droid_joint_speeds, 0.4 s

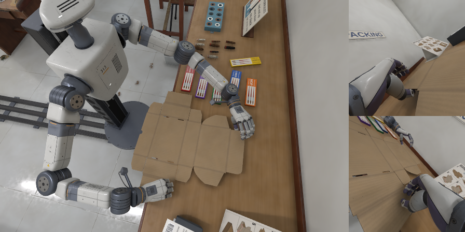R joints 12 63 -3 101 90 -59 -32, 534 -373 821, 19 15 -97, 75 62 24, 17, tips 16 32 124, 21 63 125, 4 64 125, -12 64 122, -27 66 109. L joints 69 12 -75 39 -11 29 77, 792 -24 853, 45 -62 -64, -37 52 -77, 47, tips 15 -15 125, 21 -78 125, 4 -78 125, -12 -78 122, -28 -80 109. Torso joints 569. Base. Camera 624 -395 1676, -18 38 -90, 93 37 -3

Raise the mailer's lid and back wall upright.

[0.00, 0.00, 0.00, 0.00, 0.00, 0.00, -0.01, 0.74, -0.003, -0.003, 0.001, 0.000, 0.000, 0.000, 0.000, 0.000, 0.000, 0.000, 0.000, 0.000, 0.000, 0.000, 0.000, 0.04, -0.15, 0.11, -0.31, 0.05, 0.37, -0.09, 0.52, 0.000, 0.000, 0.000, 0.000, 0.000, 0.000, 0.000, 0.000, 0.000, 0.000, 0.000, 0.000, 0.000, 0.000, 0.000, 0.000, 0.000, 0.000, 0.000]
